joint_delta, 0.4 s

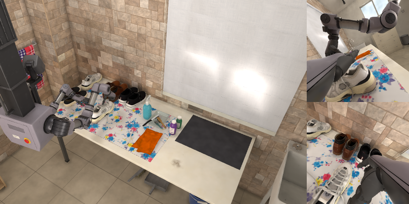R joints 46 -8 77 -4 -94 20, 665 -183 921, -12 24 -96, 96 -20 -17, 72, tips 15 -12 123, 26 105 125, 5 44 74, -11 40 66, -27 38 59. L joints 38 -9 75 59 -103 -60, 552 -2 863, -16 -44 -89, -6 90 -43, 28, tips 56 -104 74, 30 -140 101, 5 -153 102, -20 -145 97, -44 -122 85. Torso joints 375. Base. Camera -801 -1124 2333, 73 25 -64, 35 -94 2

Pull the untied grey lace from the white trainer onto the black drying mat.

R499500500500500500500t500500500i500499500m500500501r500500500l500500500 L500500498500500499501i500498497r500500500l500500500 T495 B500500500
